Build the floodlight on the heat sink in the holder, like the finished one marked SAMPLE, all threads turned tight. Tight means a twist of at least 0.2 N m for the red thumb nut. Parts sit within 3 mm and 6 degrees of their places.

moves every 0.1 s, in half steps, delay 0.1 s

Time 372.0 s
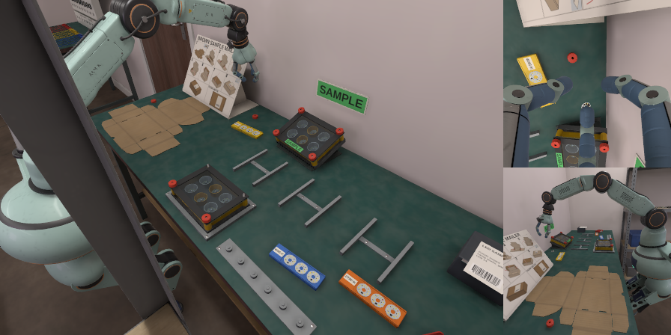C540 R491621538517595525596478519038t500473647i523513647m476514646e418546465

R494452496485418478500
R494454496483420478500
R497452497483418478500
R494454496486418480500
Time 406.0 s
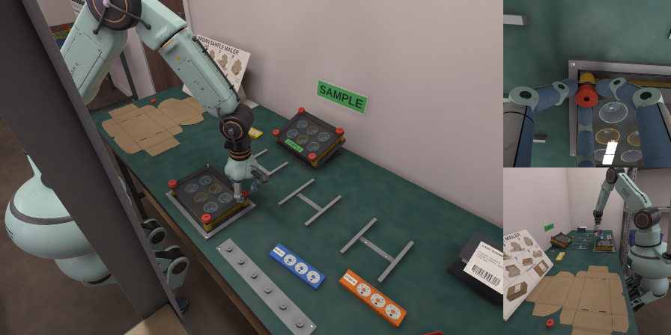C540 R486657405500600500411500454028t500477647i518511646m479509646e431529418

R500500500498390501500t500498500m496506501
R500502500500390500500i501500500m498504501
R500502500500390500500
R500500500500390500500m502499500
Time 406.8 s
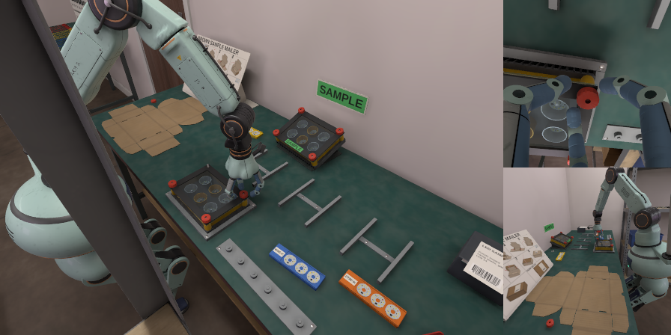C540 R487657406501600500544500410039t500471648i521512646m470500646e431529418

R487502488497384503500t500508498m511510500
R479504484497382503500t500508497i499500500m512509499
R473508474498380505500t500510497i495497498m512498496
R489502481498382501500t500500501i500500501m500497499
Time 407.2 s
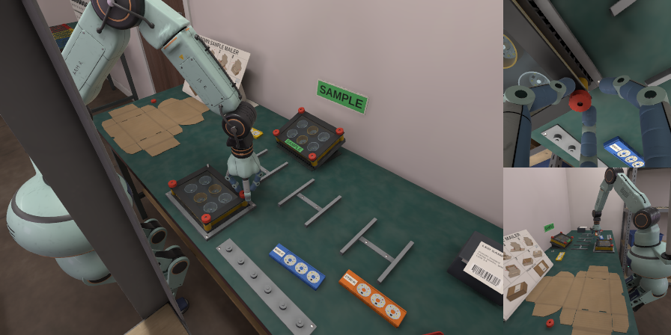C540 R486657405500600500596500472032t500477646i521512646m480515647e431529419

R500500500498384501500t500498501i501501501
R502500506496386501500
R500502500498388501500m498500501
R499502498500388500500t500498501
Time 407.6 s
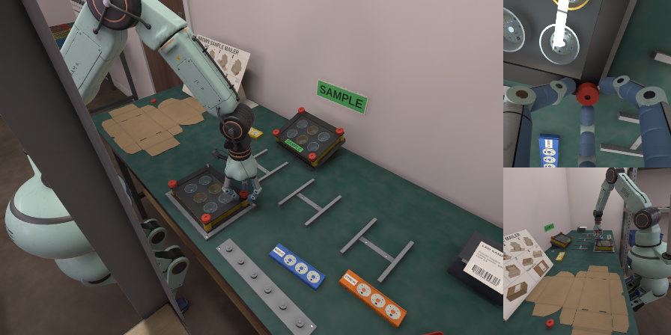C540 R486657404500600500584500555032t500476646i521512647m480512646e431529418

R500502500500390500500
R498502501498390501500i501496499
R497502499498388501500i502493499
R495502498498388501500i506489500
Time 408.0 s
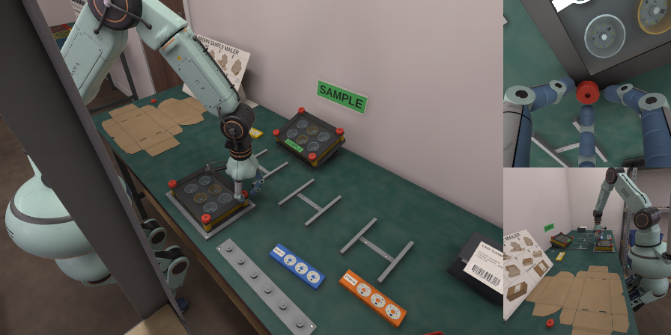C540 R486657405500600500516500599035t500475647i514523646m479512646e431529418

R497500499500388500500i506491500
R501500502500390500500t500506499i500494501m504498500
R503502501498390501500i498498501
R500502500498398501500t500506500i501502501m504498500
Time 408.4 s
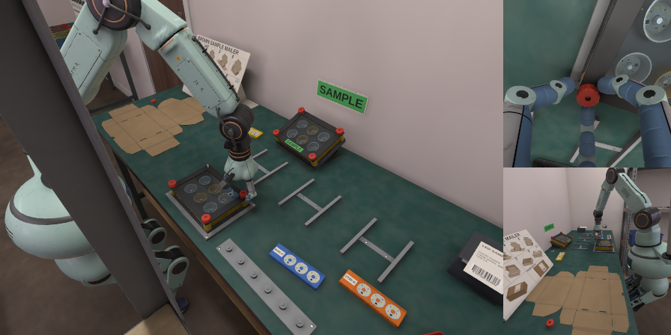C540 R486657404500600500437500578029t500477647i520510646m480512647e431529418

R500502500500436500500t500505500m504497500
R500502500500478500500t500505500m504497500
Rt500501499i500500501m502500499
Rt500505497i493496497m508497496
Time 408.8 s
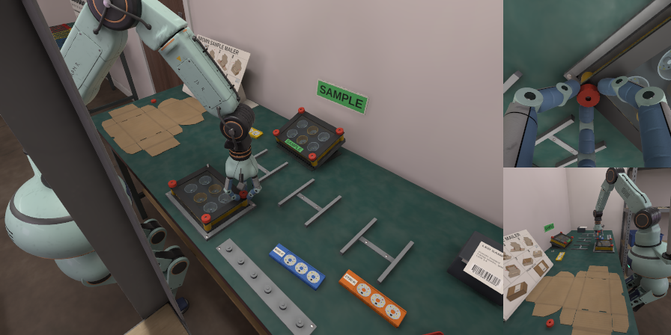C540 R486657405500600500412500547024t500482647i519511646m482509648e431529418

Rt500510495i487492494m514494492
Rt500513494i484491492m518491490
Rt500515493i483490491m521490488
Rt500523487i474485483m530486480
R500500500500506500500t500525485i472483480m533485476
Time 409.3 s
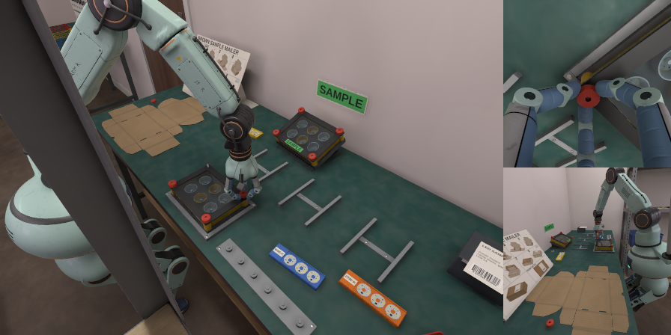C540 R486658404500600500412500548020t500484646i516510645m482507646e431529418

R500500500500542500500
R498500501500580500500i472483479
R498500501500594500500
R498500501502598499500i470485479
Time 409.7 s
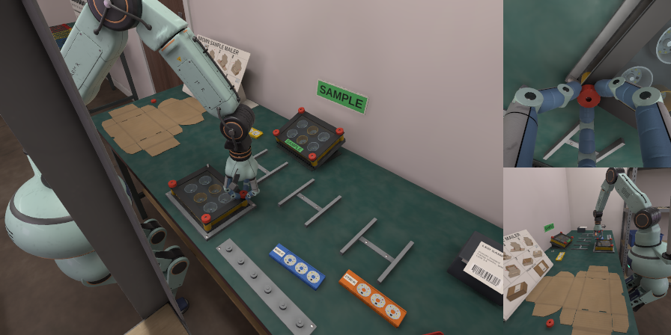C540 R486658404500600500431500572018t500484646i517508645m485509645e431529418

R498500501502598499500
R498500501500598500500m530482477
R500500500500598500500
R501500502502598499500
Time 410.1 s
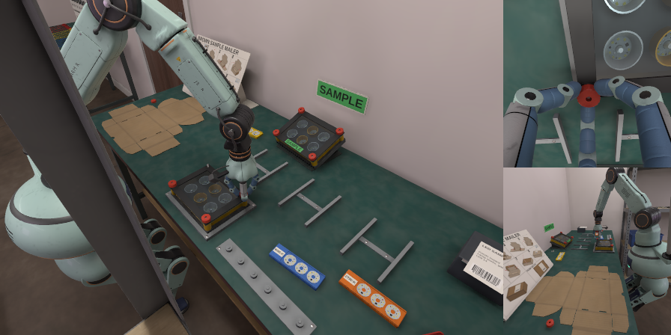C540 R486658404500600500508500600019t500484646i519507645m487509645e431529418

R494500502503600501500i465489479m524481480
R496500501498464501500t500525484i460493478m519480482
Rt501524485i456496477m516483485
hold
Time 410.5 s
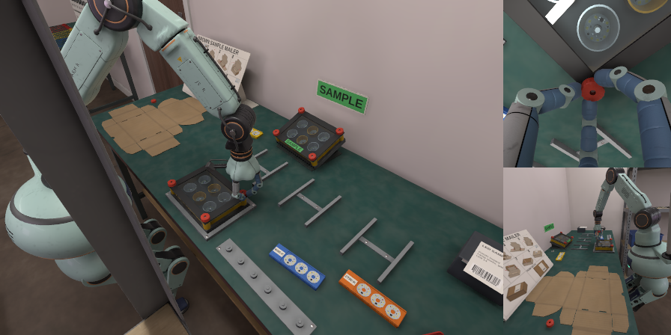C540 R486657404500600500533500594017t500487645i525505645m491507643e431529418

Rt501521487m523489484
Rt501521487i465482477m525496485
Rt501520487i471475478m525502487
Rt501519488i475470477m525505488
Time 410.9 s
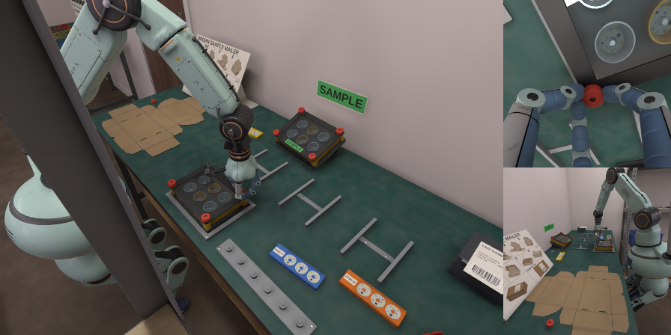C540 R485658404500600500518501598016t500489644i512520644m488495641e431529418

R500500500500500500500t501519488i476468478m525507488
Rt501519488i477466477m525508488
Ri477465477m526509488
Ri478464476m526511488
